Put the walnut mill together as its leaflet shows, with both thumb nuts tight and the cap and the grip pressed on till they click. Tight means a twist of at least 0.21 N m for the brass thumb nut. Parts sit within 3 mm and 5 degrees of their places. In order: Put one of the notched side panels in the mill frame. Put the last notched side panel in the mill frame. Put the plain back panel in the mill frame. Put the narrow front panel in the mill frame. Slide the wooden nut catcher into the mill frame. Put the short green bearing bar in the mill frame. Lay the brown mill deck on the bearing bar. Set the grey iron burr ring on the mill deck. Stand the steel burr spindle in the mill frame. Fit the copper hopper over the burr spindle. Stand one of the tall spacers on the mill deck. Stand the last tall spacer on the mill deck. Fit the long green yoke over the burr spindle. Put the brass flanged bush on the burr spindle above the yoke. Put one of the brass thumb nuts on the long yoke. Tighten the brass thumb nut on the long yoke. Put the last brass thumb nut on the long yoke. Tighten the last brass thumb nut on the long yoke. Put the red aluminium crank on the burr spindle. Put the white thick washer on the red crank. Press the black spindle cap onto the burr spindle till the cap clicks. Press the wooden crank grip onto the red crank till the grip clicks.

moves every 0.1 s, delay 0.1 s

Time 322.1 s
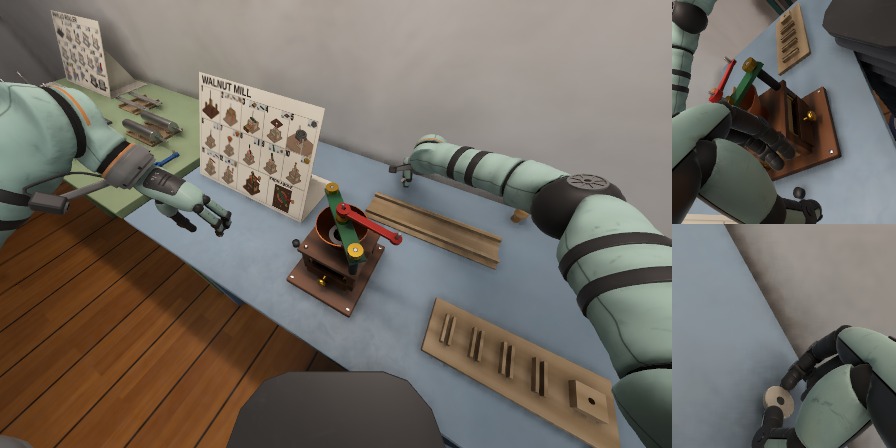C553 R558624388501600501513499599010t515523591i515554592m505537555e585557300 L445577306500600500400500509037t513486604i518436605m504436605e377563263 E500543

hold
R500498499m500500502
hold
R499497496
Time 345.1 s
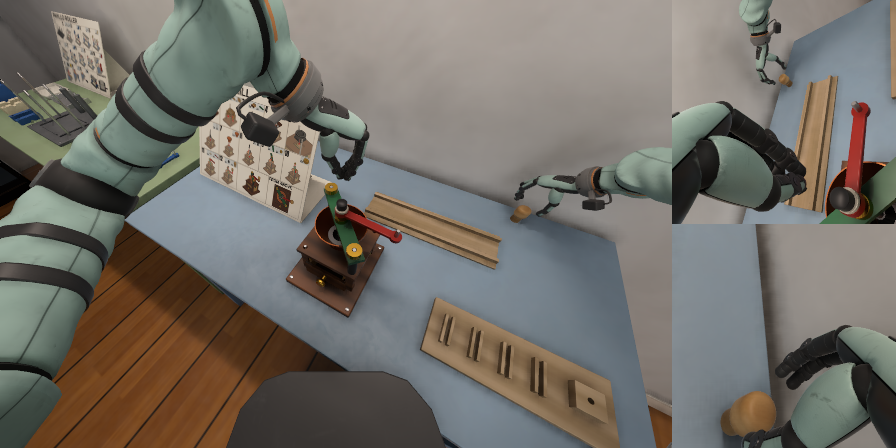C553 R631611350500600500462500593050t513509604i518571606m503571605e628541262 L504555317501600501404501474000t513464604i518456605m503459605e420551301 E500543

R499514499e499516504
R499508499 Li500503499
hold
hold
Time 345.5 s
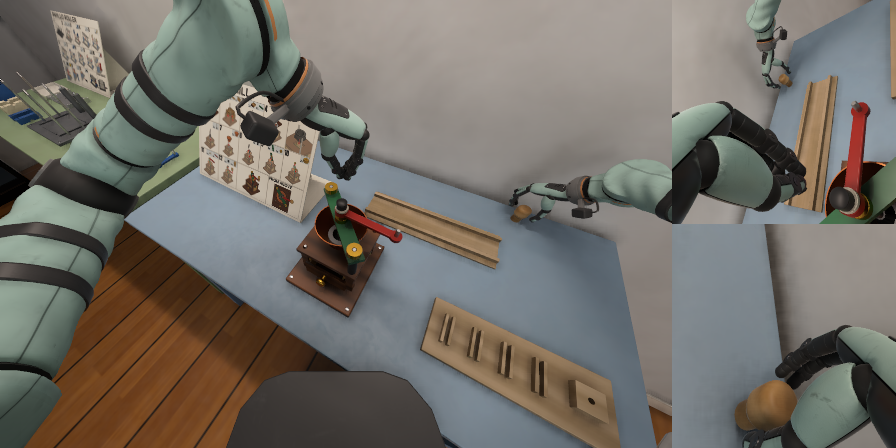C553 R631617350500600499462501593050t513509604i518571606m503571605e628545263 L504555317501600501404501474000t513464604i518456605m503459605e420550301 E500543

hold
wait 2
R498498499
hold
hold
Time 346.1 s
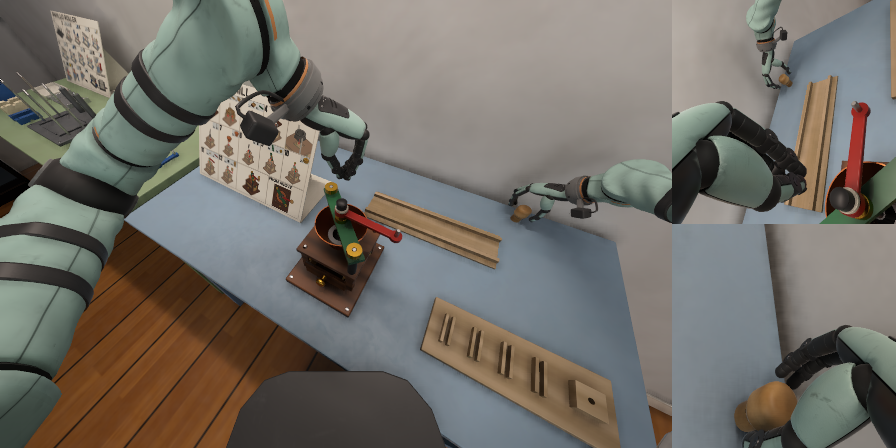C553 R631617350500600500462500593050t513509604i518571606m503571605e627545263 L504555317501600501404501474000t512464604i518456605m503459605e420550301 E500543

hold
Rt500505500i500495500m500495500
hold
Rm500495500
Rt500504500i500495500m500495500
Rt500504500i500495500m500495500
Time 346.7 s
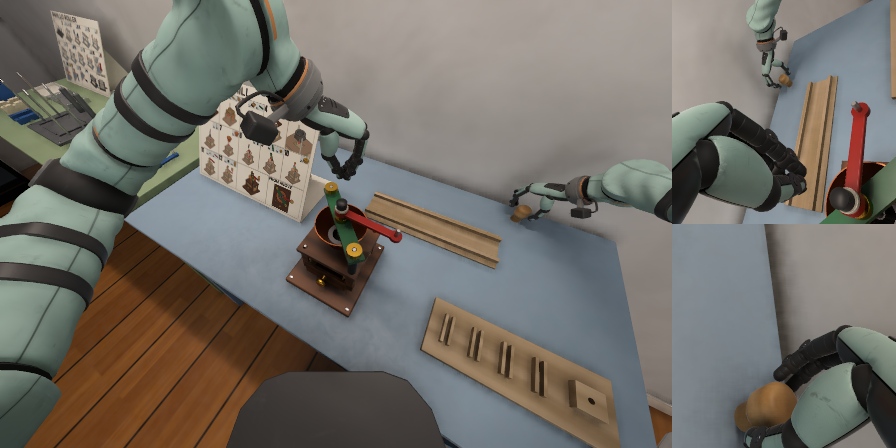C553 R631617350500600500462500593042t513512605i518567606m503567605e628545263 L504555317501600501404501474000t512464604i518456605m503459605e420550301 E500543

Rt500504500i500494500m500495500
Rt500504500i500494500m500495500
Rt500504500i500494500m500495500
Rt500504500i500494500m500495500
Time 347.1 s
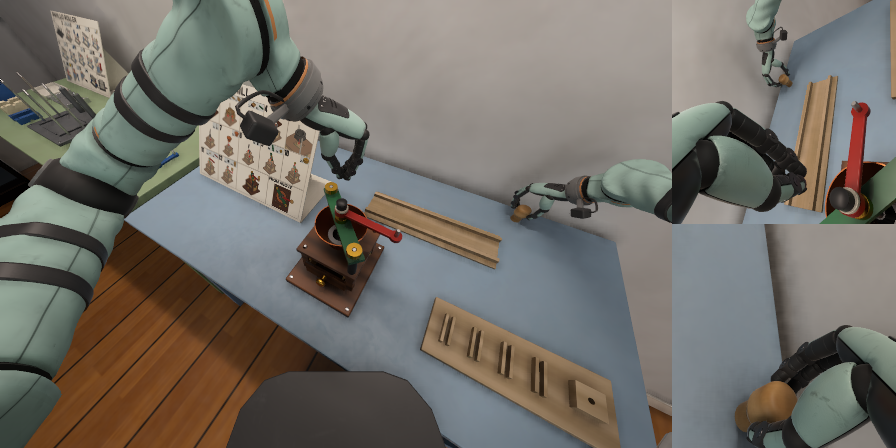C553 R631617350500600500462500593033t513516605i518561606m503561605e628545263 L504555317501600501404501474000t512464604i518456605m503459605e420550301 E500543

Rt500499500i500499500m500495500
Rt500506499i500496499m500499500
Rt501514497i500492498m500498499
Rt502521495i499489497m500497498
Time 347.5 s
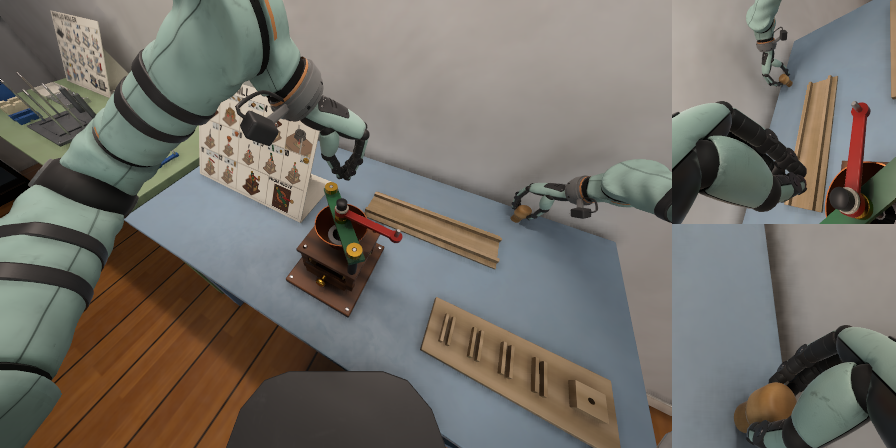C553 R631617350500600500462500593029t513516605i518557606m503557606e628545263 L504555317501600501404501474000t512464604i518456605m503459605e420550301 E500543

Rt501519495m500495498
R498492499t501519495i499487496m501493498 L489501498
R498483499 L473506496500501500500
R489475497 L458510493500502500500
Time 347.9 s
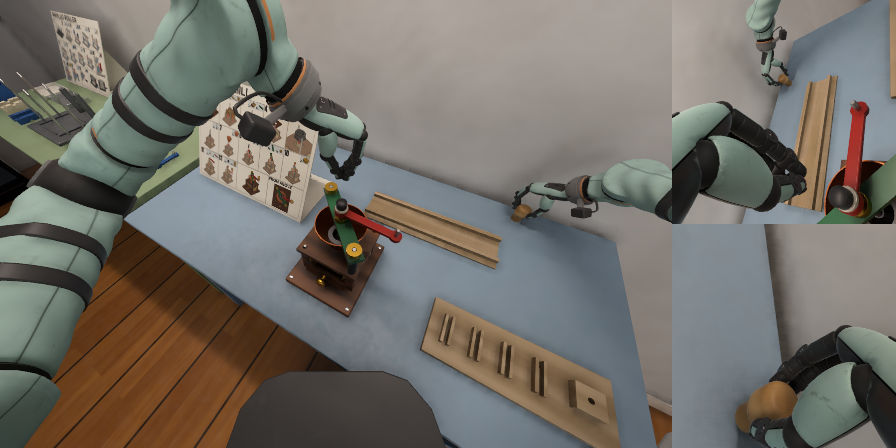C553 R631617350500600500462500593026t513519604i517557606m503558605e628545263 L504555317501600501404501474000t513464604i518456605m503459605e418551301 E500543

R473473493 L449512492e461517479
R460473490500499500500 L446513492499502501500e460518474
R455476489500498501500 L446514492499502501500e460516470
R453478489500498501500 L447513492499502501500e461514466
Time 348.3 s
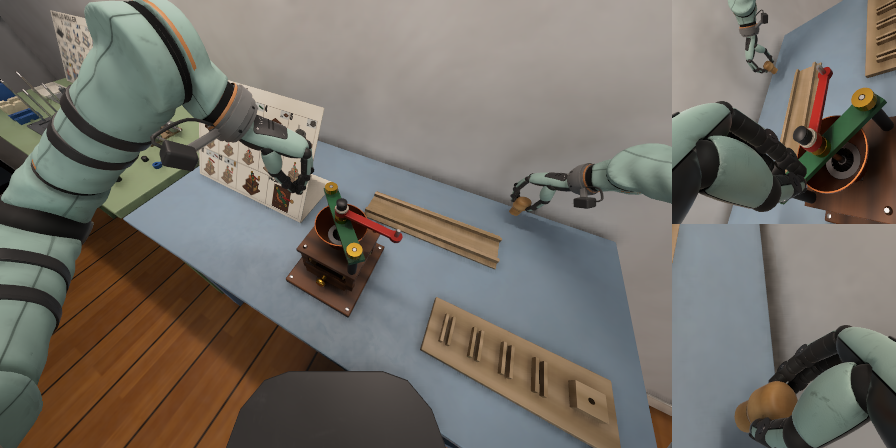C553 R621606348501600500462500592026t512519604i518557605m504558605e629536259 L482561314501600501403501476000t513464604i518457605m503459605e401558291 E500543

R452478490500498501500 L447514492499502501500e464512464
R453477490 L447514492499502501500e467511461
R452478489500498501500 L446514492499502501500e471510460
R452477489500498501500 L446513492500502501500e474507459
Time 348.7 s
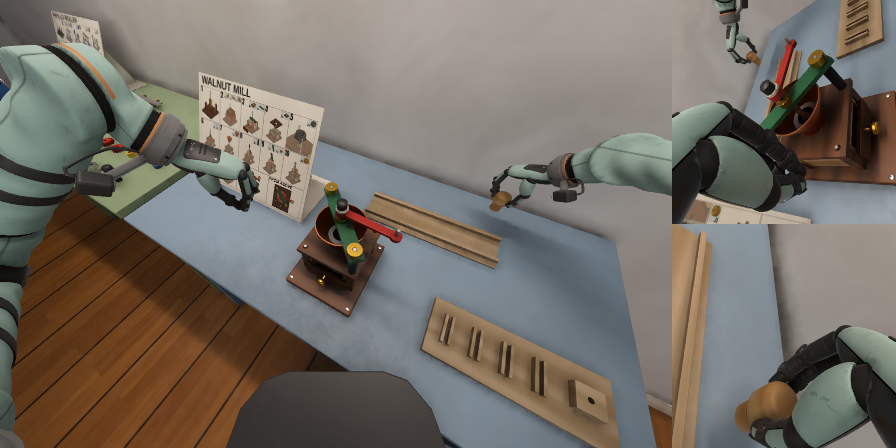C553 R600597344500600500460500591026t512519604i518557605m504558605e629530256 L460568311501600501402501479000t513464604i518457605m503459605e385564275 E500543

R453478489 L447514492500502501500e478506460
R453478490500498501500 L450513493499502502500e483505464
R453478490500498502500 L454512493499502502500e488504469
R453479489 L467508495
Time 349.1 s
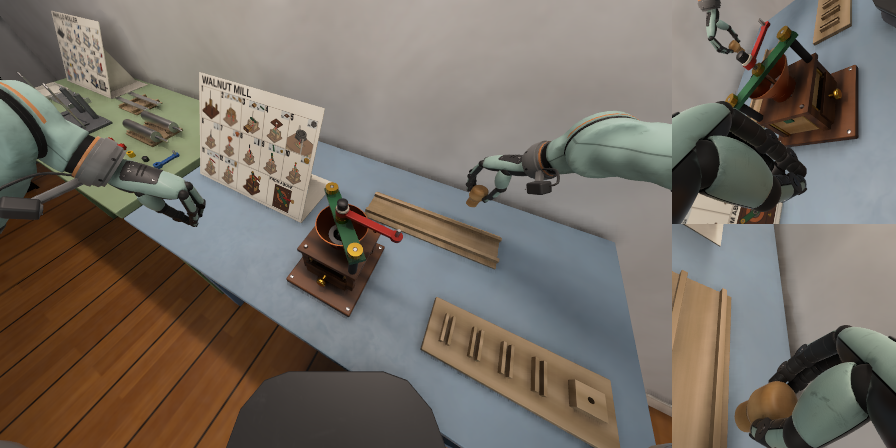C553 R580588340499600501457499590026t512519604i518557605m504558605e628526258 L437574308501600501402501482000t513464604i518457605m503459605e375568257 E500543

R453479489500498501500 L485503497
R454478490t503519495
R455478490500498501500
R454478490
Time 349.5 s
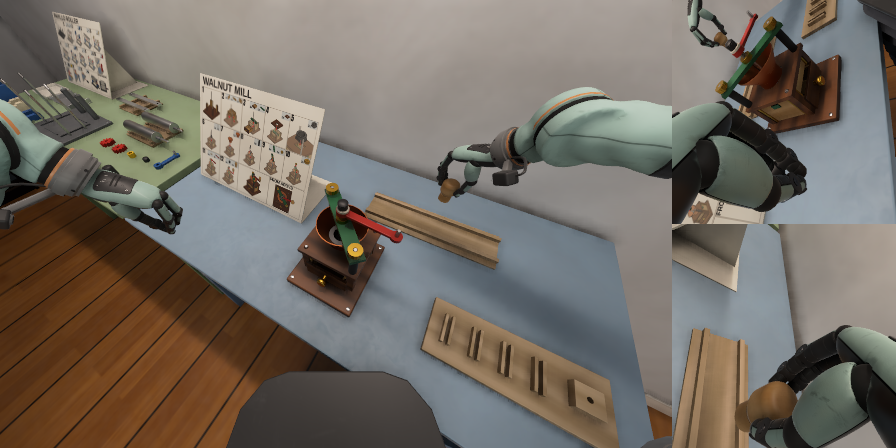C553 R559579336498600501455499589026t512519604i518557605m504558605e624524265 L428577307500600500402500483000t513464604i518457605m503459605e373568251 E500543

R453478489500498501500
R453478489500498502500e477486523
R454478489
R454478489500499501500
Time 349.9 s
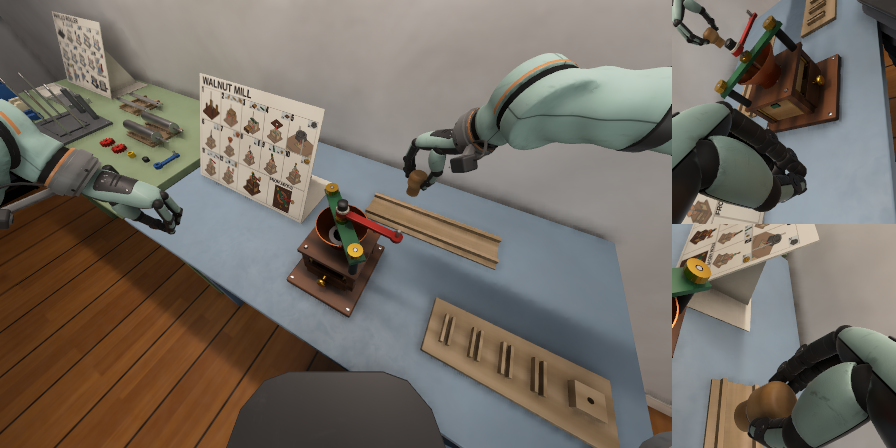C553 R538570331497600500453498588026t513519604i518557605m504557605e615518275 L428577307500600500402500483000t513464604i518457605m503459605e373568251 E500543

R454478489500498501500
R455479489500498501500
R457480490
R469484492500499501500
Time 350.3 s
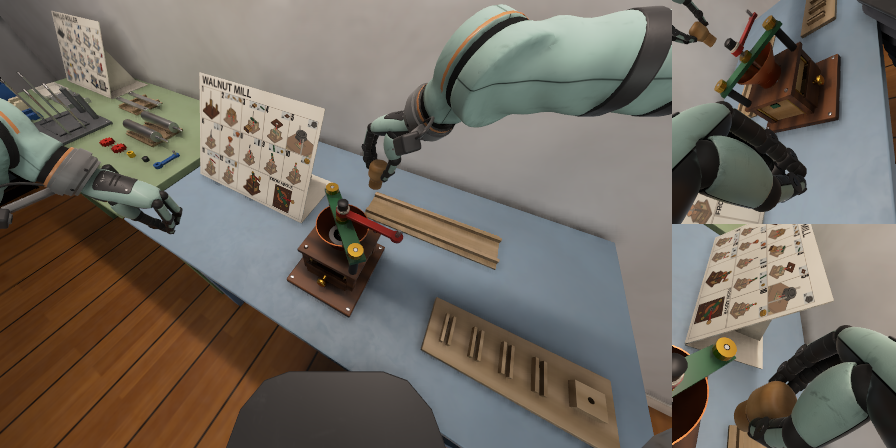C553 R517560327496600500451498587026t514519604i518557605m504557605e602511284 L428577307500600500402500483000t513464604i518457605m503459605e373568251 E500543

R487492495
R498497498
hold
R502499499
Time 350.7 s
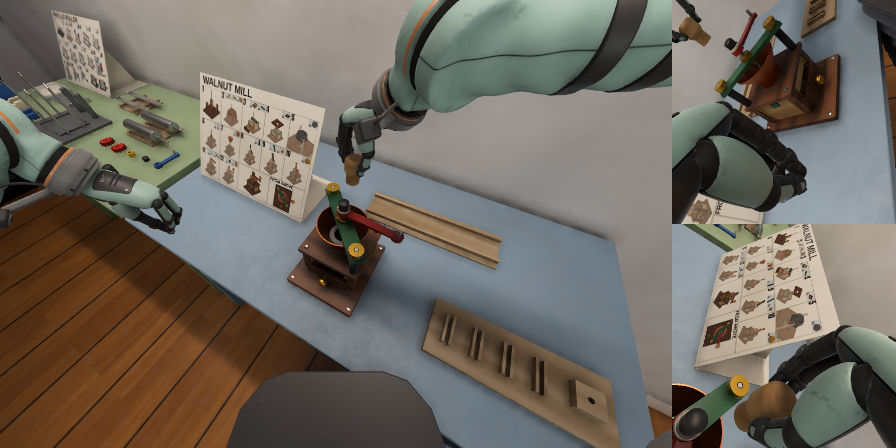C553 R509557325496600500450498587026t514519604i518557605m504557605e595508287 L428577307500600500402500483000t513464604i518457605m503459605e373568251 E500543

hold
hold
R502499499
R503499499 L502498499
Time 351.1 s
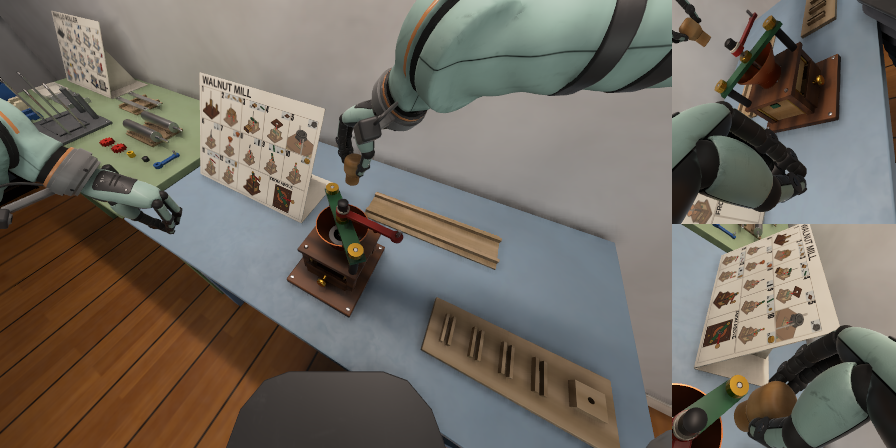C553 R509557325495600500450498587026t514519604i518557605m504557605e595508287 L428577307500600500402500483000t513464604i518457605m503459605e373568251 E500543

hold
hold
R501499499
Rt501519495m500493497 B500500499
B496502491
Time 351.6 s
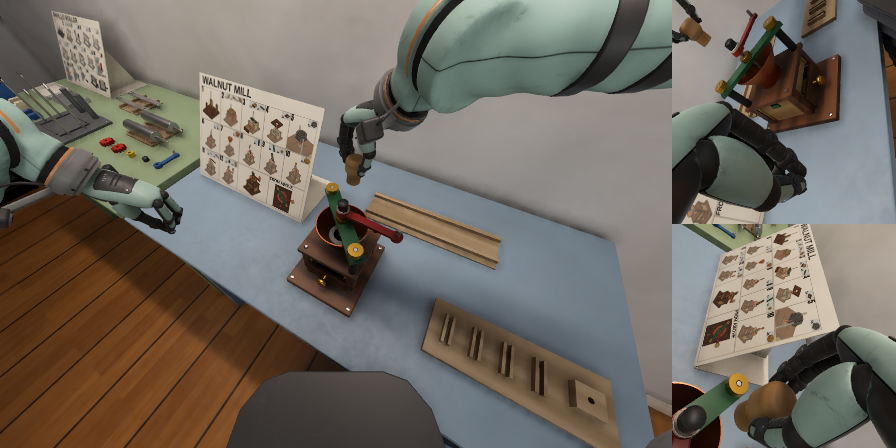C553 R509557325495600500450498587026t514519604i518557605m504557605e595508287 L429577307500600500402500483000t513464604i518457605m503459605e373568251 E500543

B488506475
B481511458
L500497494 B476515446
R499497495501500500500 B474516441
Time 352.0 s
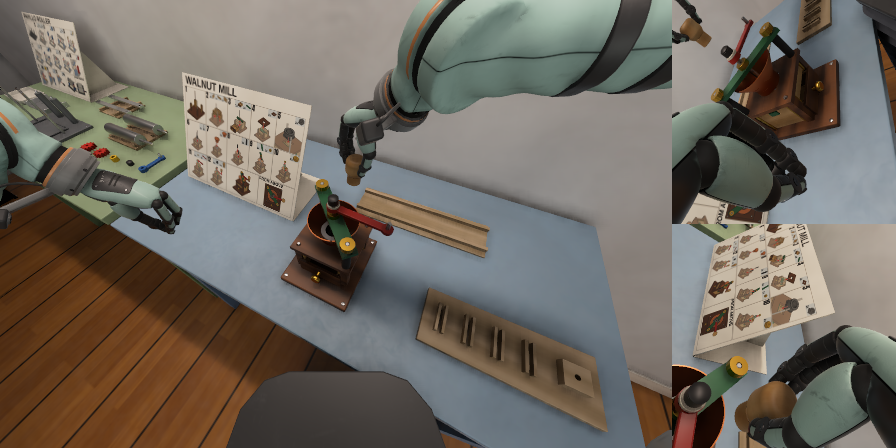C554 R509557325495600499450498587026t513519605i518557605m503557605e596508281 L429577306500600500402500483000t513464604i518457605m503459605e373568250 E500543

B475514444
B479512454
B486508469
hold
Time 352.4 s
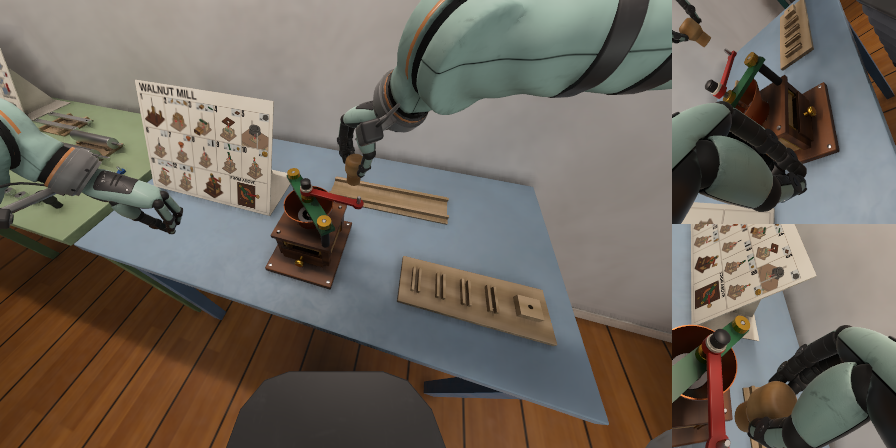C553 R509557325495600501450497587026t513519605i518557605m503557605e596509285 L429577307500600500402500483000t513464604i518457605m503459605e373568253 E500543

hold
hold
hold
hold
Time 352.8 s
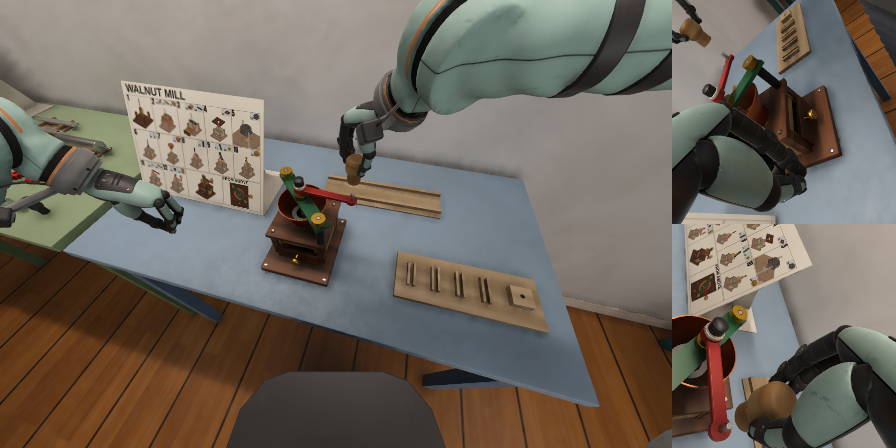C553 R509557325495600500450498587026t513519605i518557605m503557605e595508286 L429577307500600500402500483000t513464604i518457605m503459605e373568251 E500543

hold
Rt500519495m500494498
hold
hold
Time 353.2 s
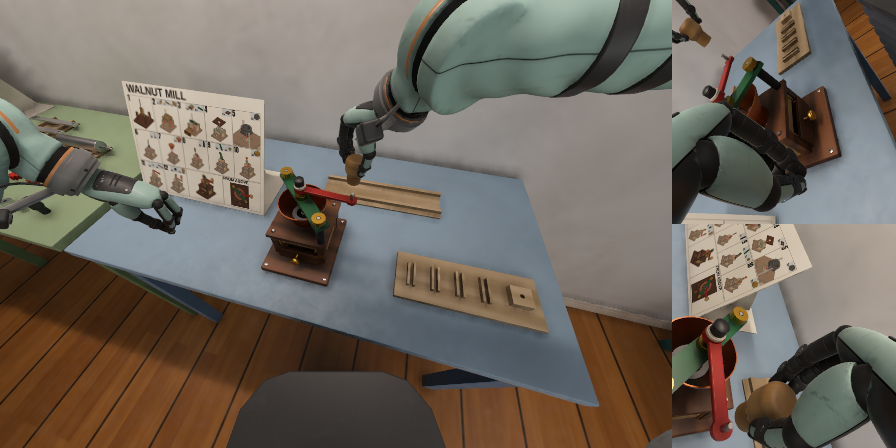C553 R509557325495600500450497587026t513519605i518557605m503557605e596508287 L429577307500600500402500483000t513464604i518457605m503459605e373568251 E500543

hold
R502504498
R502510498500500501500
R502513499
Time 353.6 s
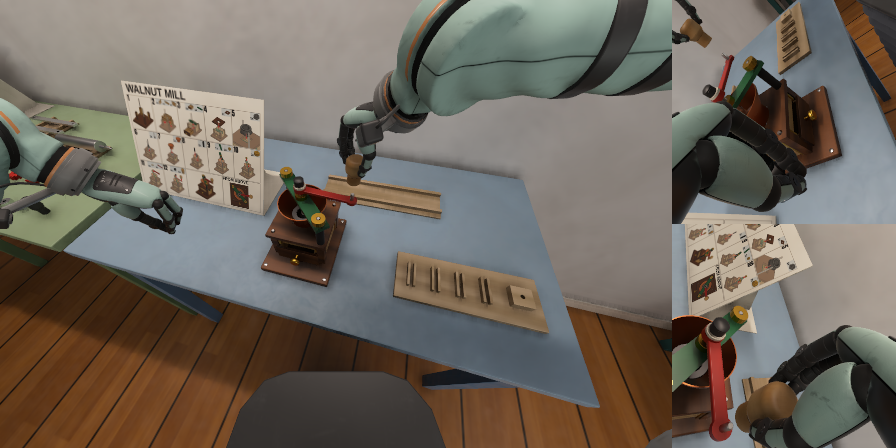C553 R509557325495600500450497587026t512519604i518557605m503557605e596509287 L429577307500600500402500483000t513464604i518457605m503459605e373568251 E500543

R502513500
R501507499
hold
R501499498
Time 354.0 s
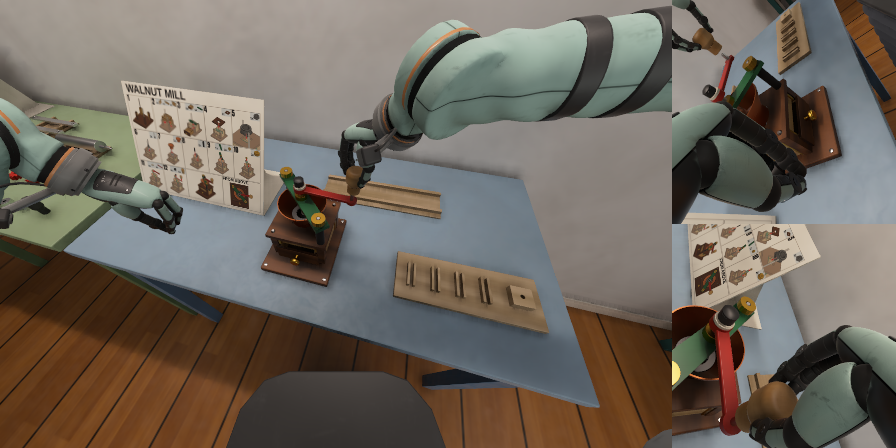C553 R509563325494600500450497587026t512519604i518557605m503557605e596511288 L429577307500600500402500483000t513464604i518457605m503459605e373568251 E500543

hold
R501499499
R501501499501499501500
R501503499502499501500
